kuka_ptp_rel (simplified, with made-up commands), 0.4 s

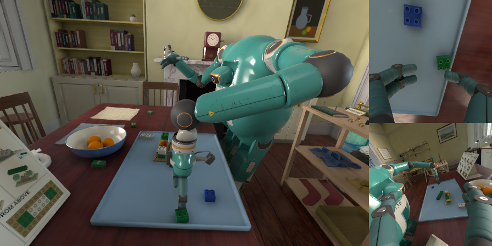R joints 18 49 19 115 130 -79 58, 352 -217 375, 8 99 -11, 95 -11 -28, 126, tips 0 -75 146, 12 74 147, -12 74 147. L joints 51 80 -61 87 87 -69 -79, 438 470 60, 2 0 -100, 14 99 1, 48, tips 0 33 129, 12 -32 130, -12 -32 131. Torso joints 483. Base. Camera 526 843 427, -22 -90 -37, -98 21 5

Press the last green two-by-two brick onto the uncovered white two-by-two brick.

L: PTP_REL {A1 -1.25, A2 -1.48, A3 0.19, A4 -7.01, A5 1.59, A6 0.24, A7 1.39}
L: GRIP(48.7)
